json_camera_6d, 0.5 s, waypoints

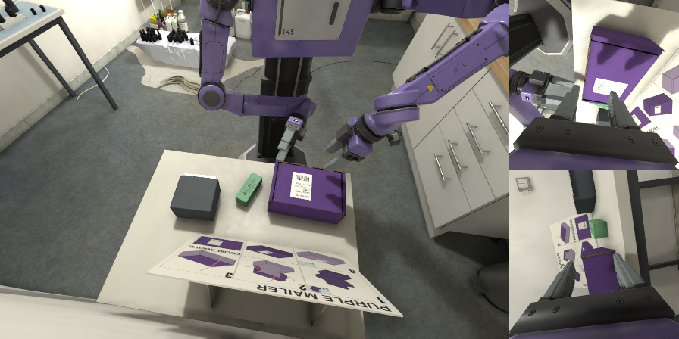R 92 -57 793, -43 83 -36, 1 40 91, 70. L 212 -31 649, -38 45 81, -18 82 -54, 52. Base. Camera 693, 2 -54 -84
{"right": {"position": [0.092, -0.057, 0.793], "rotation": [-0.902, -0.390, 0.187, 0.014, 0.404, 0.915], "gripper": 0.070}, "left": {"position": [0.212, -0.031, 0.649], "rotation": [0.907, 0.353, 0.231, -0.181, 0.821, -0.542], "gripper": 0.052}, "base": [0.000, 0.000, 0.000]}

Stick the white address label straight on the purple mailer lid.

{"right": {"position": [0.092, -0.057, 0.793], "rotation": [-0.903, -0.389, 0.184, 0.010, 0.410, 0.912], "gripper": 0.070}, "left": {"position": [0.295, -0.042, 0.603], "rotation": [0.906, 0.354, 0.232, -0.184, 0.823, -0.538], "gripper": 0.070}, "base": [0.000, 0.000, 0.000]}
